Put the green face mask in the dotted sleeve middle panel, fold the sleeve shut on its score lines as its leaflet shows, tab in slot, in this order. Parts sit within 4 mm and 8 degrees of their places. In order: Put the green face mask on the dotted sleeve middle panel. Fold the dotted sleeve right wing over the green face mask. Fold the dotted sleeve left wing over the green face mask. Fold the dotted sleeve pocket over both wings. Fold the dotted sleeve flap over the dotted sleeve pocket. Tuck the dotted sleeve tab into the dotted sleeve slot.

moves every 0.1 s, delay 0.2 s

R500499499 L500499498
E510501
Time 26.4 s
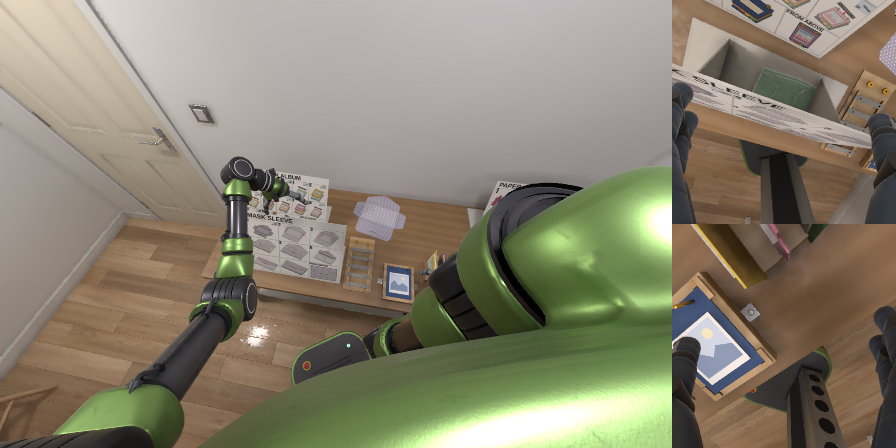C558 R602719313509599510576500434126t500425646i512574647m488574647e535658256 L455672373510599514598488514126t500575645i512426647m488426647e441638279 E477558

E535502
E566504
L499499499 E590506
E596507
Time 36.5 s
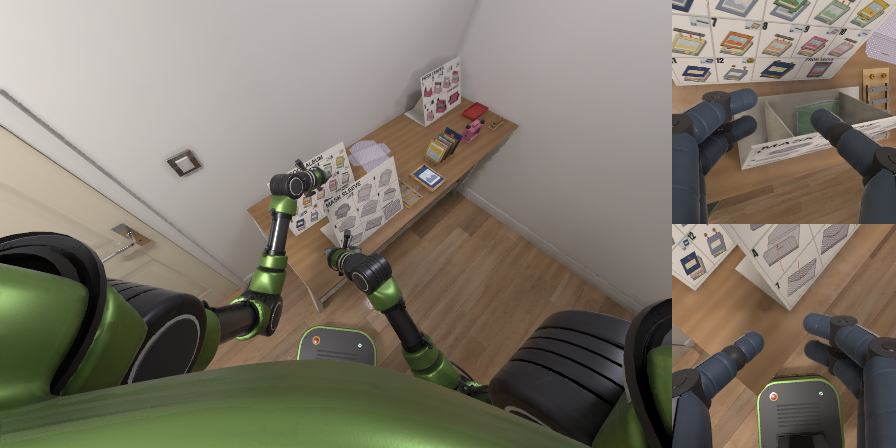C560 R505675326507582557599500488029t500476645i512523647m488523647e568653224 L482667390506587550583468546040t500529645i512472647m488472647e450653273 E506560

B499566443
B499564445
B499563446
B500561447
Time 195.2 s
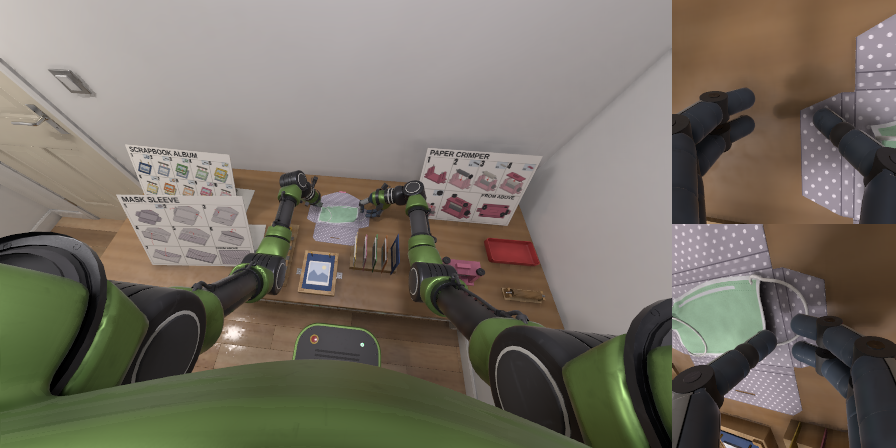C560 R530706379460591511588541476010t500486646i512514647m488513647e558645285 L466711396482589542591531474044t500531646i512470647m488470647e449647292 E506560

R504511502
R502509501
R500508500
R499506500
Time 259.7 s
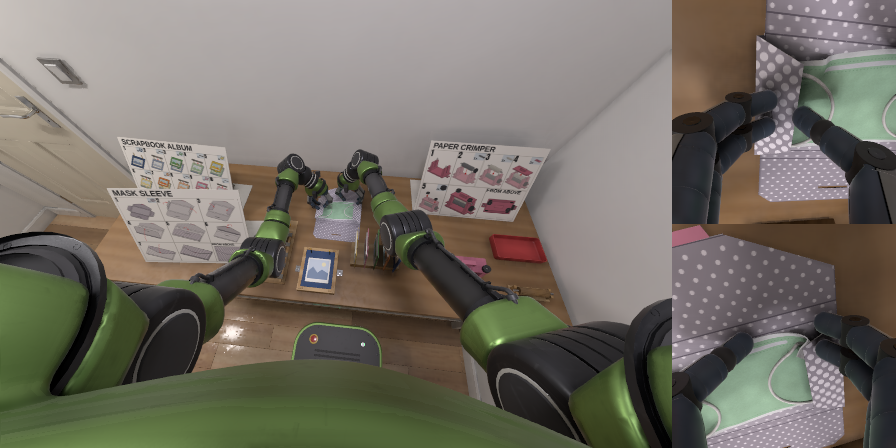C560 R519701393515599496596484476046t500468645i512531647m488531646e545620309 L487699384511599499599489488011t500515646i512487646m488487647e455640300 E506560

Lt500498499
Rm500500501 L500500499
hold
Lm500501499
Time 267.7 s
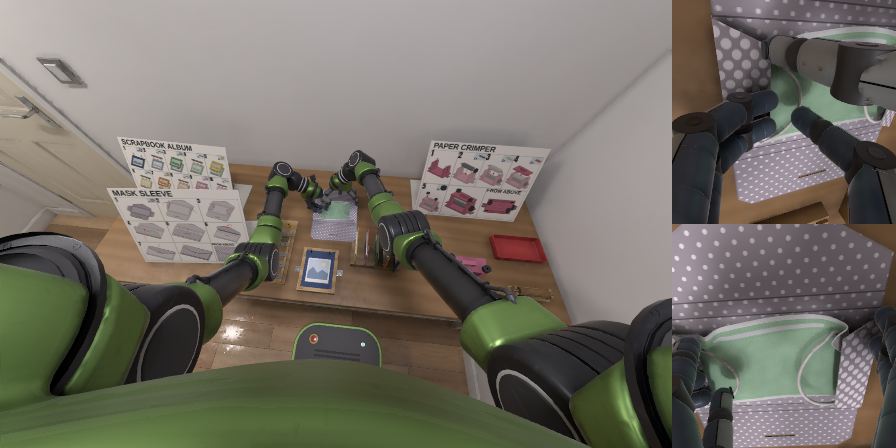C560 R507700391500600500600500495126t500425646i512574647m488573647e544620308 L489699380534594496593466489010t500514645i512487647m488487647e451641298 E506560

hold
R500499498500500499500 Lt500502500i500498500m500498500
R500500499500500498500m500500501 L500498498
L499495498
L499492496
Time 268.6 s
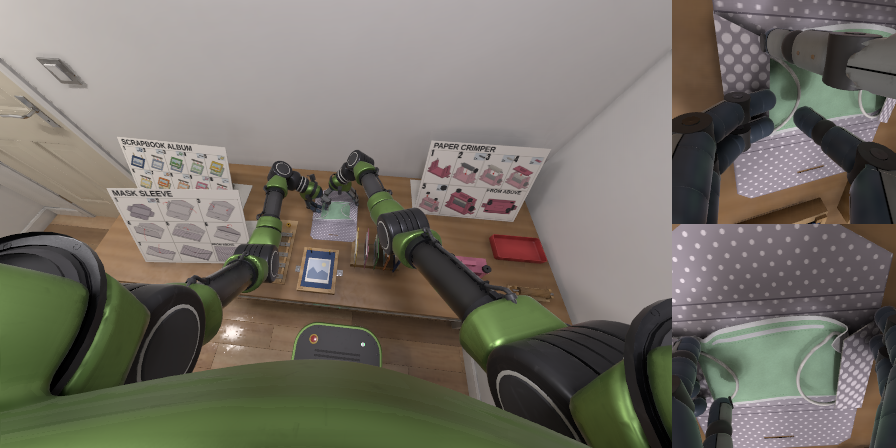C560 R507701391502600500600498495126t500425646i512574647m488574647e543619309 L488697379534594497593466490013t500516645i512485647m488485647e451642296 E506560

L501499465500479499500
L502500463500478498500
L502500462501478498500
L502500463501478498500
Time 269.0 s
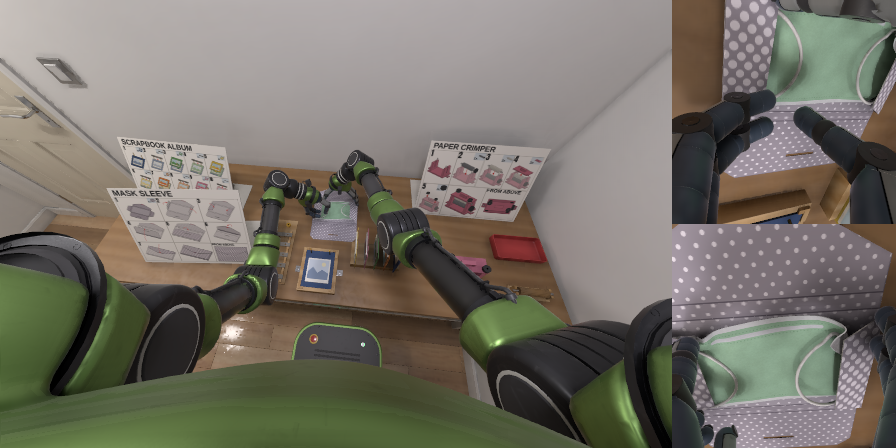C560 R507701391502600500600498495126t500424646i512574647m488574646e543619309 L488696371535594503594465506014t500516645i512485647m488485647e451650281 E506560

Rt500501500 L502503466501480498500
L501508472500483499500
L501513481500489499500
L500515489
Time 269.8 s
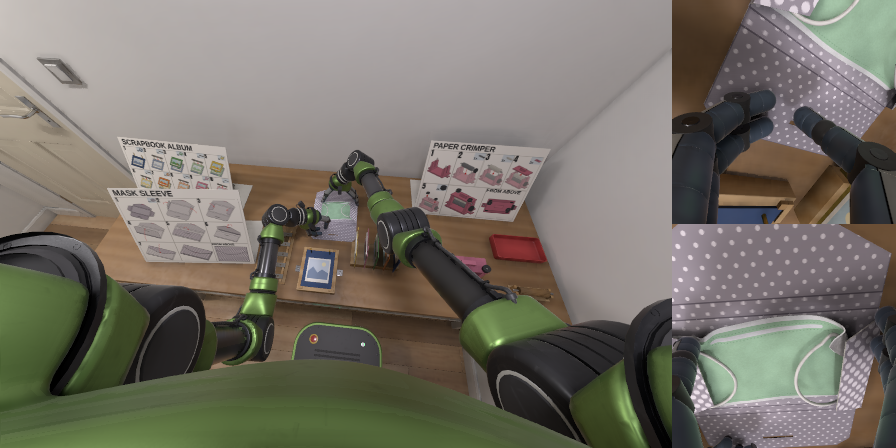C560 R501701395502600500600498494126t500425646i512574647m488574646e536619313 L482701360534593515586462536014t500516645i512485647m488485647e443656258 E506560

Li500499500
hold
hold
Rm500499500 Li500498501m500498501
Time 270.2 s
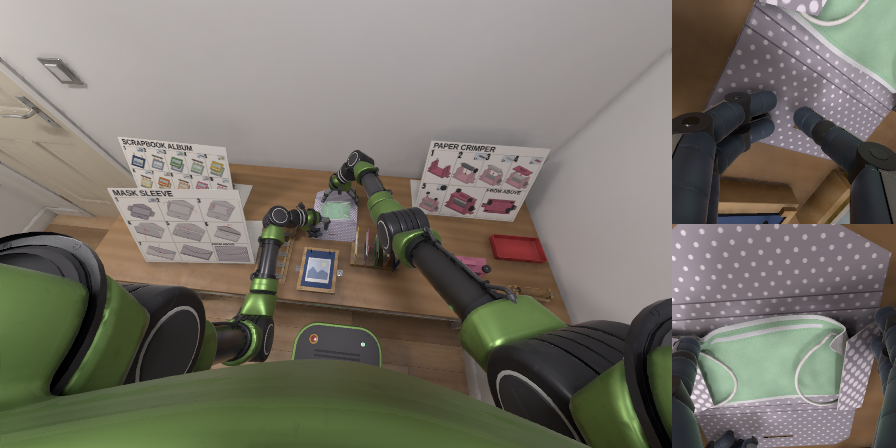C560 R501701395502600500600498494126t500425646i512574647m488575646e536619313 L482702360534593515585463536013t500516645i512486646m488486646e443656258 E506560

R500499498
R499499497500499500500t500499500m500499500 Li500497501
R497499497500498500500m500499500 Lm500497501
R496500497500497500500
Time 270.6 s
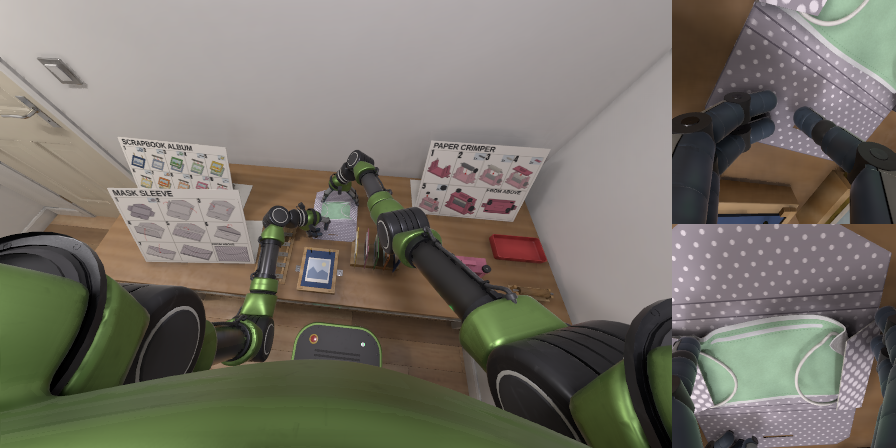C560 R501701395502600500600498494126t500425646i512574647m488575646e536619314 L482702360534593515585463536013t500516645i512486646m488486646e443656258 E506560

R495500497500497500500
R495499497500497500500t500501500
R495499498
R495499498 Li500497502m500497502
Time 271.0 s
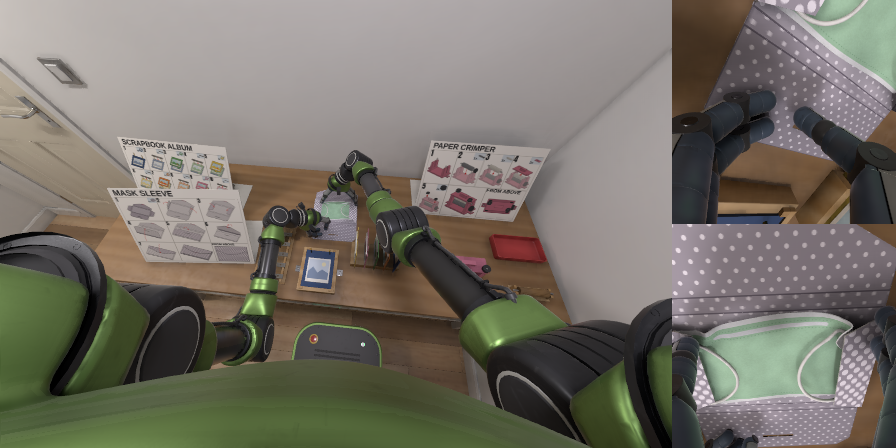C560 R499701395502600500600498497126t500424646i512574647m488574646e535618314 L482702360534593515585463536013t500516645i512486646m488486646e443656258 E506560

R495499499500499501500
R495499499
R495499499m500499501 Lm500496501
Li500496501
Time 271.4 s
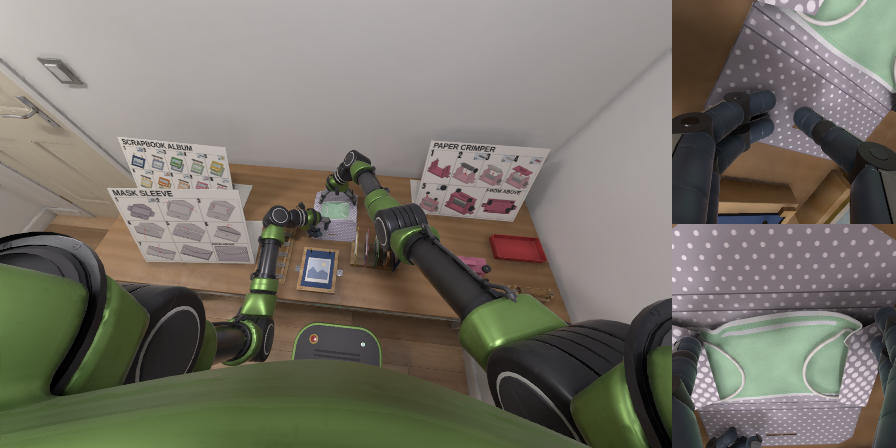C560 R498701395501600500600499499126t500426646i512574647m488574646e534617315 L482702360534593515585463536013t500516645i512486647m488486647e443656258 E506560

R498499499t500499499
Rm500498501
hold
Rt500499500 Lm500496502
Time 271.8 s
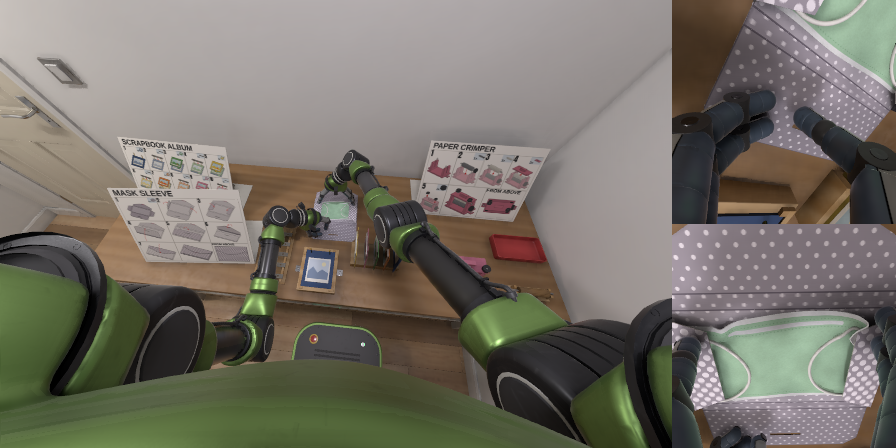C560 R496701395501600500600499499126t500425645i512574647m488575647e533615316 L482702360534593515585463536013t500516645i512485646m488485646e443656258 E506560

hold
hold
R501500499504500500500
R501499499508500500500 L500501499
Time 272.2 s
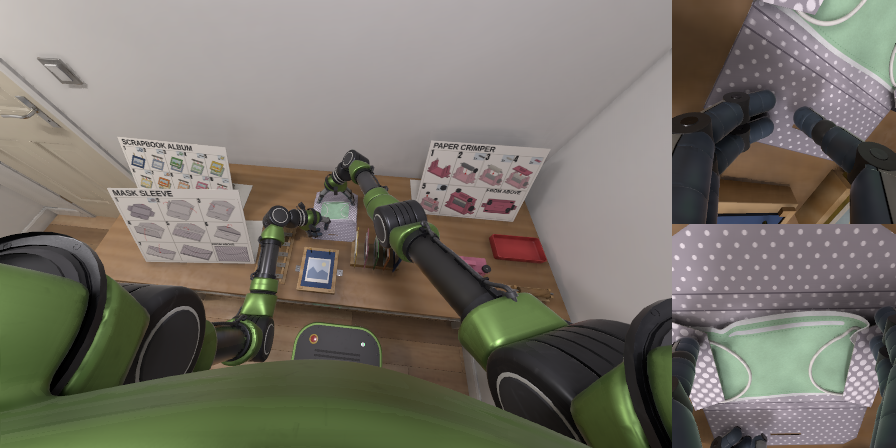C560 R496701395501600500600499499126t500424645i512574647m488574647e533615316 L482702360534593515585463536013t500516645i512485646m488485646e443656258 E506560

R501500499508500500500m500499500
R501501500507501500500
R501502500
R500503500
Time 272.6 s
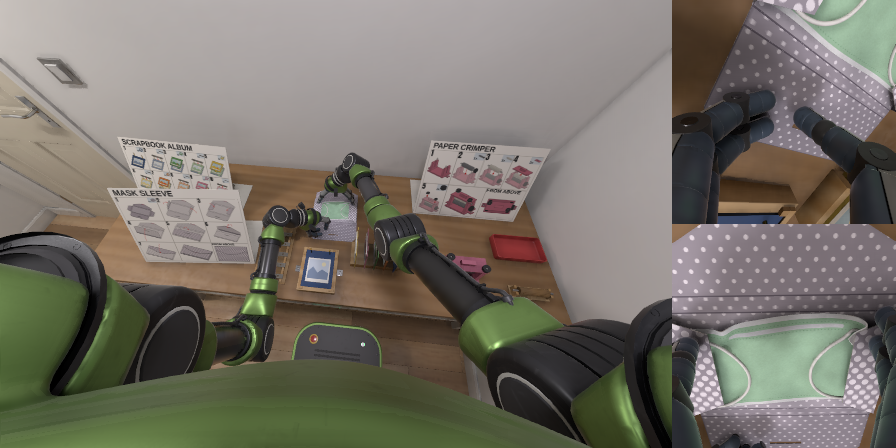C560 R496701395501600506600499499126t500424645i512574647m488573647e534622311 L482702360534593515585463536014t500516645i512485647m488485647e443656258 E506560

R500502499t500501501
Lm500495501
R501501499
Rm500499500
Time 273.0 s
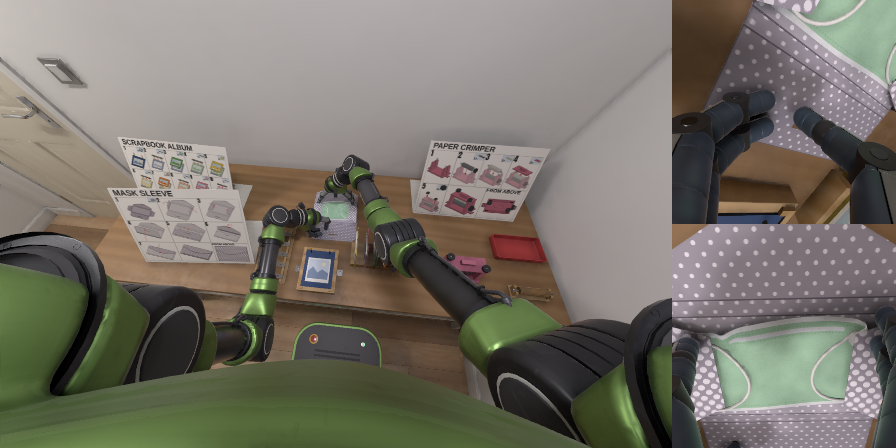C560 R496702395501600509600499498126t500424645i512574647m488574647e534624309 L482702360534593515585462536014t500516645i512485647m488485647e443656259 E506560

hold
Rt500501500
hold
hold
Rt500501500
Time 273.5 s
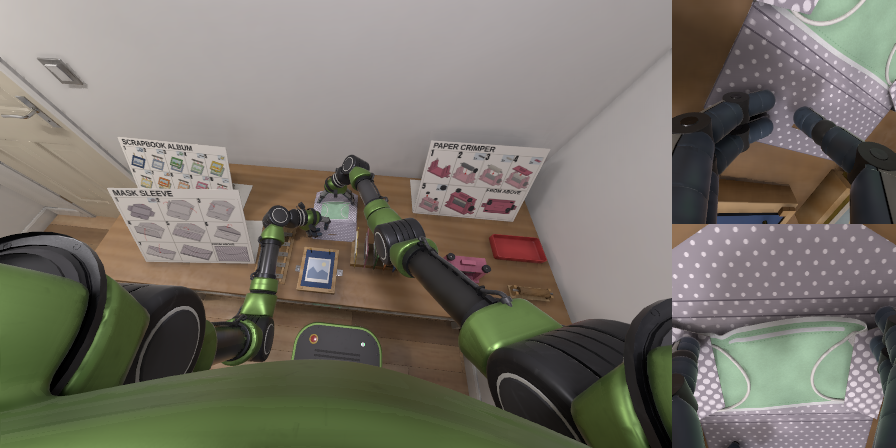C560 R496702395501600509600499498126t500425646i512574647m488574646e534624309 L482702360534593515585462536014t500516645i512485647m488485646e443657259 E506560

Lm500496502
R502501499 L500501499500501500500
R503501499500502500500 L500501500500503500500
R505501499500504500500 L499501501500505500500
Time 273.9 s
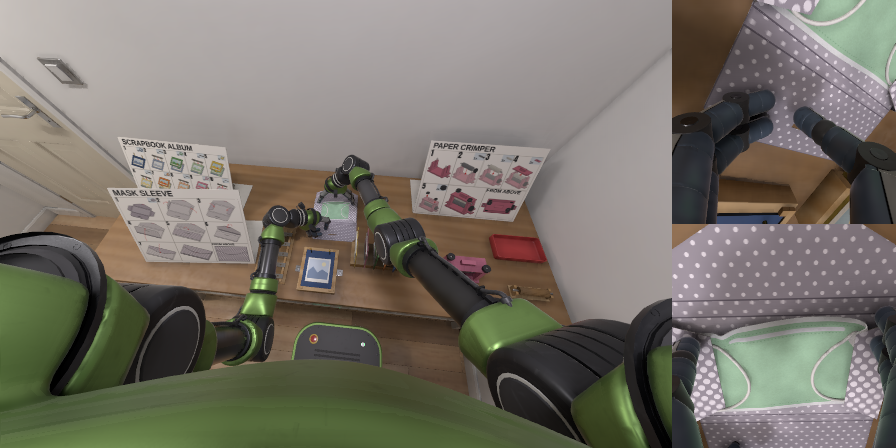C560 R496702395501600509600499498126t500425645i512574647m488574646e534624309 L482702360534593515585462536014t500516645i512485647m488485646e443656259 E506560

R508502498500507500500 L498501503500507500500
R510502498500508500500m500500501 L498501505500508500500
R511501497500510500500 L498501506500510500500
R511501497500511500500 L498501506500511500500
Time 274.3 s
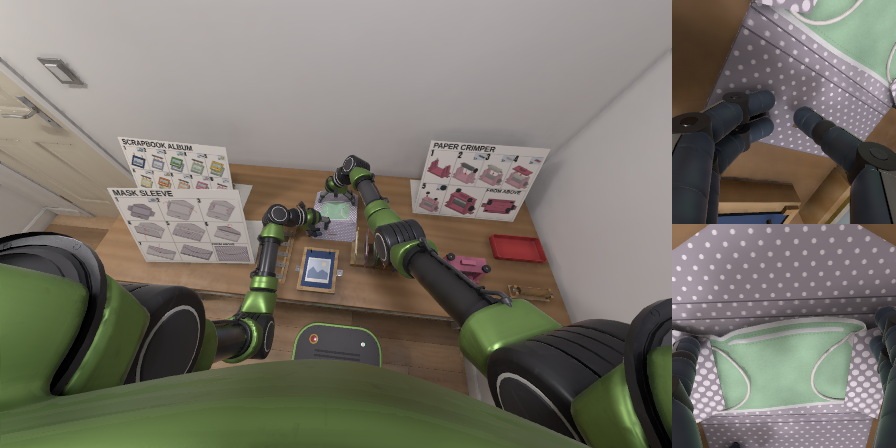C560 R497702396502600509600499495126t500425645i512574647m488574646e535625308 L482702360535593513587462533014t500516645i512485647m488485647e443656260 E506560

R511502497500511500500 L498501507500511500500
R511502498500511500500 L498501507500511500500m500495501
R511502497500511500500m500499500 L498501507500510501500
R510502497500510501500 L498501506500509501500
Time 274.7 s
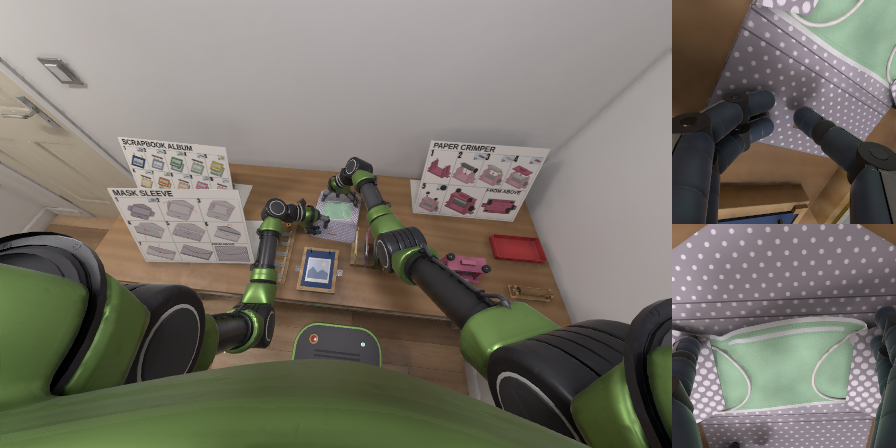C560 R500702395503600509599498484126t500425645i512574647m488574647e536629305 L481702362537593509590462523014t500516645i512485647m488485647e443656266 E506560

R508502497500508501500 L499501505500508500500i500497502
R506502498 L499501503500506500500
R504502498500503500500 Lm500495502
hold
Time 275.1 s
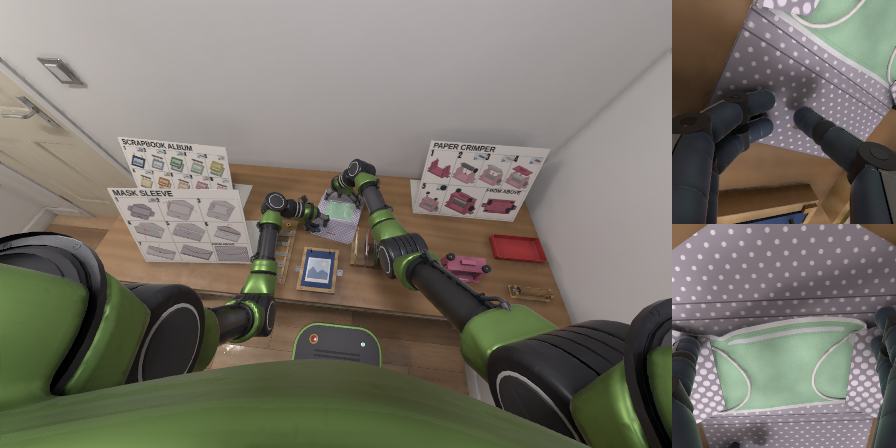C560 R503702395504600508596499473126t500425645i512574647m488574647e538632302 L480702364537593506592463514014t500516645i512485647m488485646e443655272 E506560

Li500496501
Rm500499500
hold
L501500500
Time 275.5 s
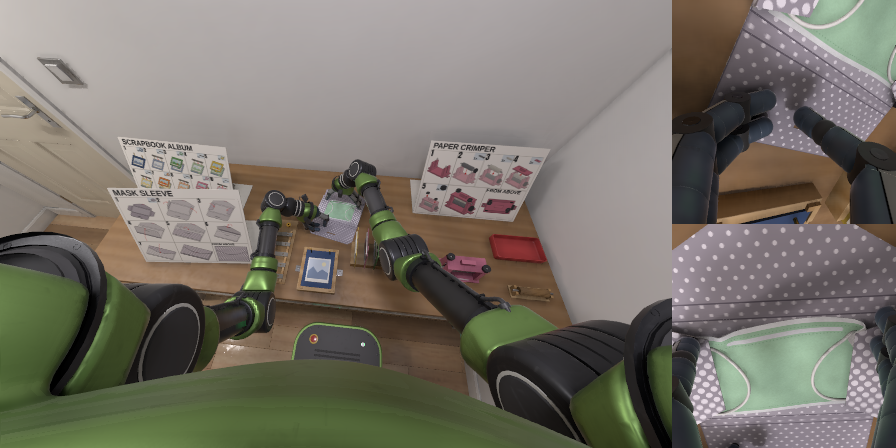C560 R504702395504600508596498471126t500425645i512574647m488574647e538632302 L480702365537593504592462511014t500516645i512486647m488485647e442654274 E506560

L503496502i500496501
R501502498 L506492504501499499500
L514490509501496497500m500497501
L522490513502493494500i500501499m500501499
Rm500498501 L528493517502490492500i500503499m500503499
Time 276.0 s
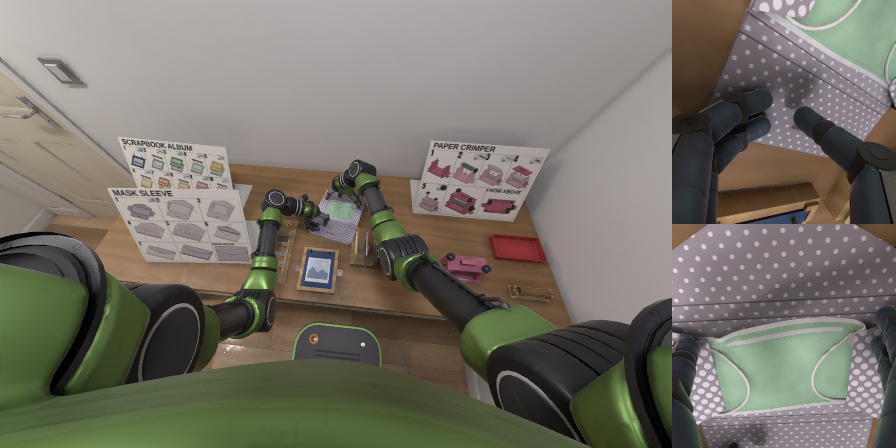C560 R504702395504600508596498471126t500425645i512574647m488574646e538632302 L481701365537593505592462511017t500516645i512483648m488482648e443654274 E506560

L532495518503489491500m500504499
L533496519503488490500
Rt500501501 L533497519503488490500
Rm500498501 L533497519503487490500
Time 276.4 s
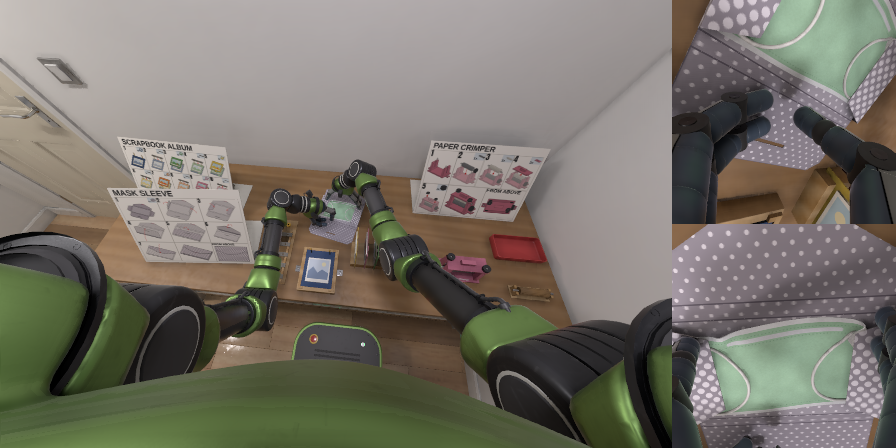C560 R504702395504600508596498471126t500425645i512574647m488574646e538632302 L489699370543590510588455519015t500516645i512484647m488483647e444654275 E506560

L532498518503488490500
L526502514503490492500
L518506510502493495500
Rm500498501 L510509505502496497500
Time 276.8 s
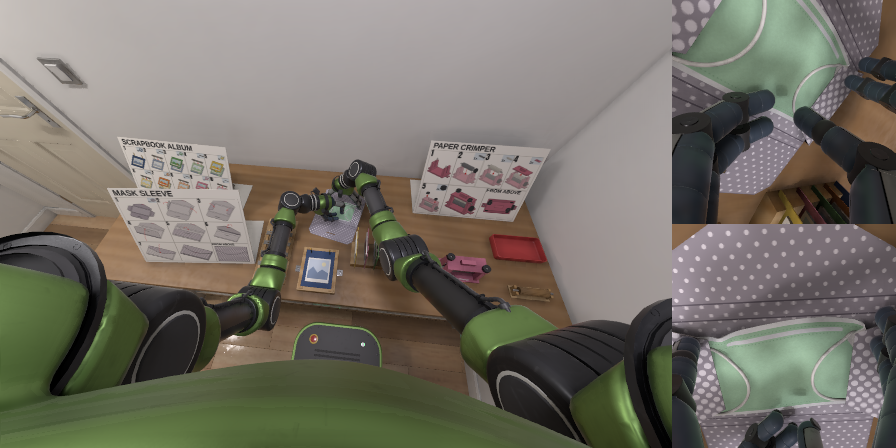C560 R504702395504600508596498471126t500425646i512574647m488574646e538632302 L500698377551584519579446529014t500516645i512485647m488485647e446654276 E506560

L505508502
L502506500
hold
hold
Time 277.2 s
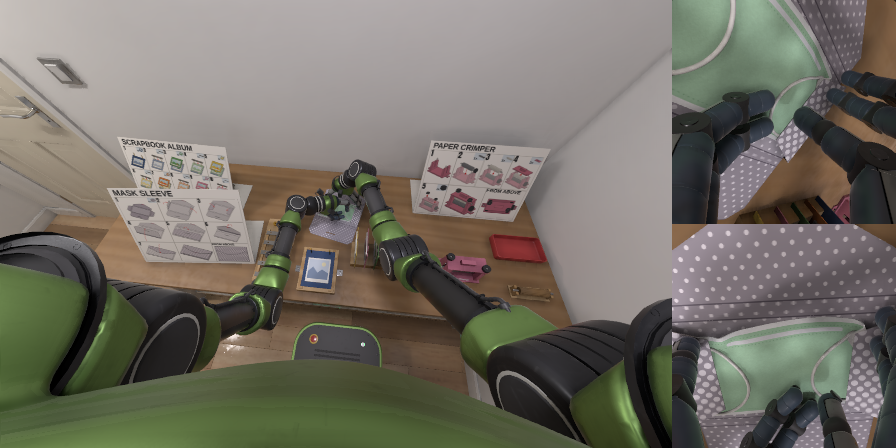C560 R504702395504600508596498471126t500425646i512574647m488574647e538632302 L504700380554581524574441532014t500516645i512485647m488485647e447653276 E506560

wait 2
Rt500501500
L500500499
hold
L500501499
hold
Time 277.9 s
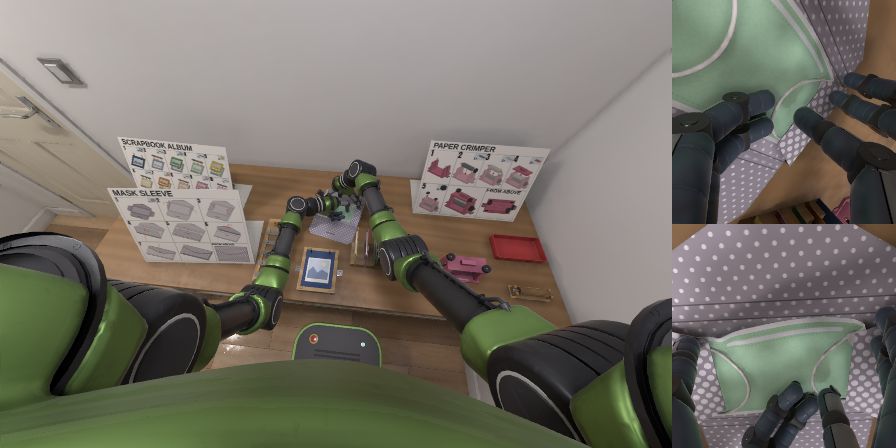C560 R504702395504600508596498471126t500425645i512574647m488574647e538632302 L504701380554581524574441532014t500516645i512485647m488485647e447653276 E506560

L500500498
L500500497500501500500
L499500497500502500500
L499500497500503500500
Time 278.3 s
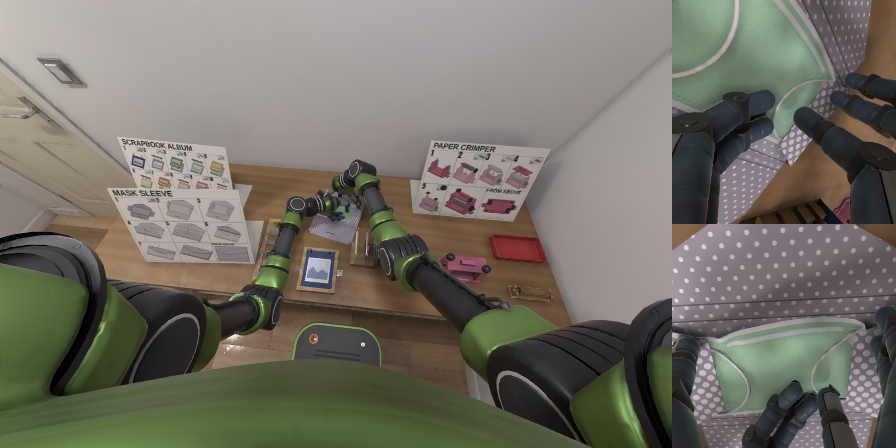C560 R504702395504600508596498471126t500425645i512574647m488574647e538632302 L504701379554581524574441532014t500516645i512485647m488485647e447653276 E506560

hold
L500499498500502500500
Lm500499500
hold
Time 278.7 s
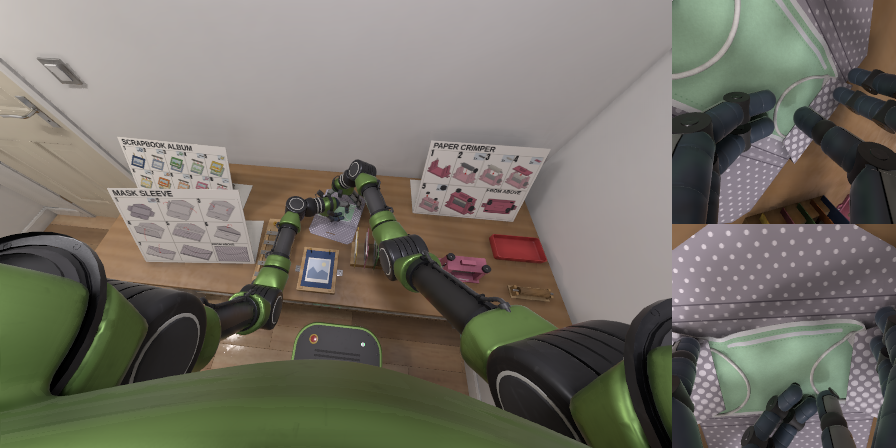C560 R504702395504600508596498471126t500425645i512574647m488574647e538632302 L504701379555581523575441530013t500516645i512485647m488486647e446653276 E506560

hold
L501495499
L500491498
L493489492499499502500
L485490485498498504500
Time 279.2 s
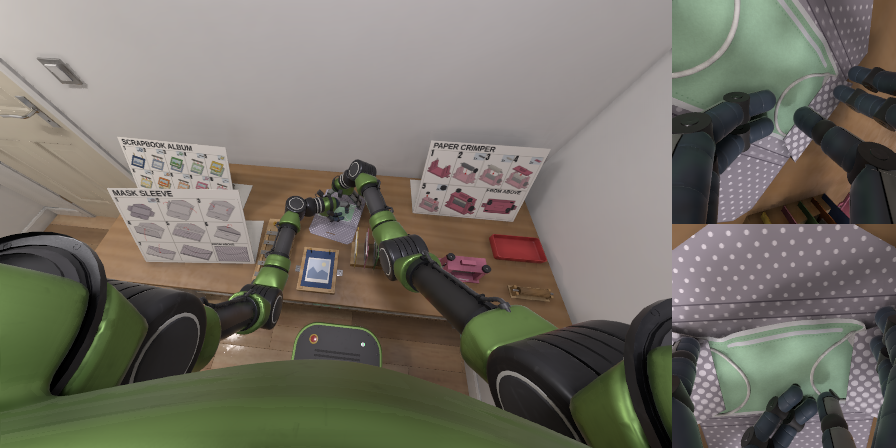C560 R504702395504600508596498471126t500425645i512574647m488574647e538632302 L504701379555581522575441529014t500516645i512485647m488485647e446653276 E506560

L477493478497497506500
Rm500497501 L471496473497496507500
L468498471496496508500
L467499470496496508500
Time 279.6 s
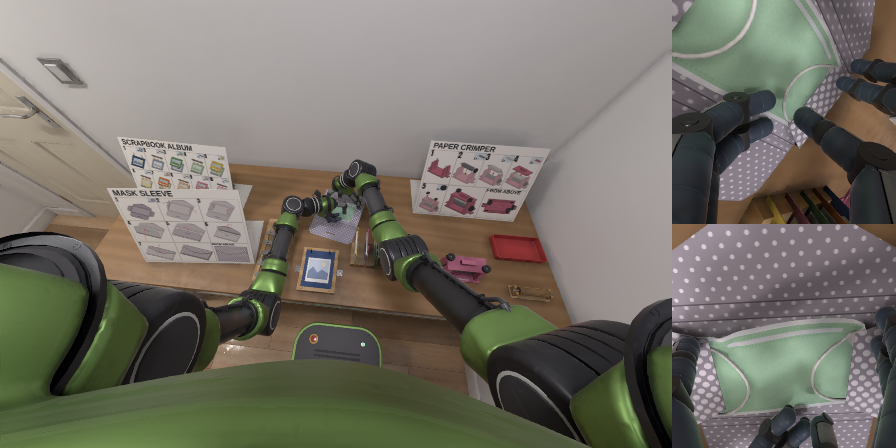C560 R504702395504600508596498471126t500425645i512574647m488574647e538632302 L500698375552583522577444532014t500516645i512485647m488485647e445654272 E506560

L467499469496496508500
L467500469496496508500
L467499469496496508500
L468500470496496508500
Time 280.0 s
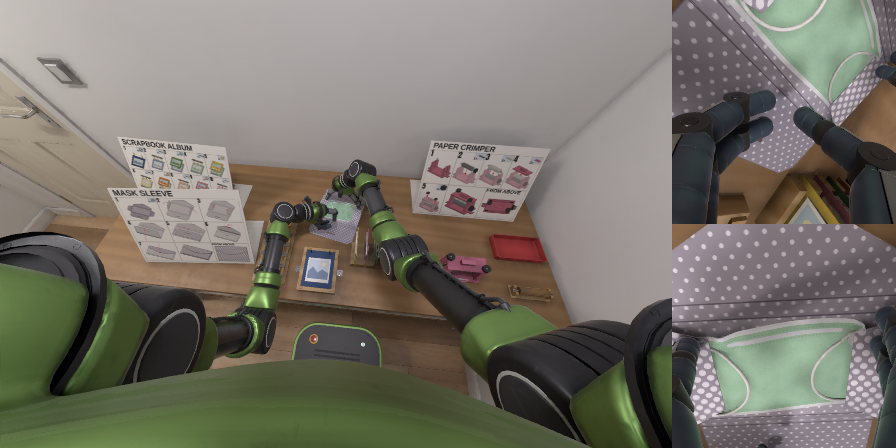C560 R504702395504600508596498471126t500425645i512574647m488574647e538632302 L489698366543588521579452537014t500516645i512485647m488485647e443656261 E506560

Rm500498501 L472502475497497507500
L478506481497497506500
L487509489
L494509495
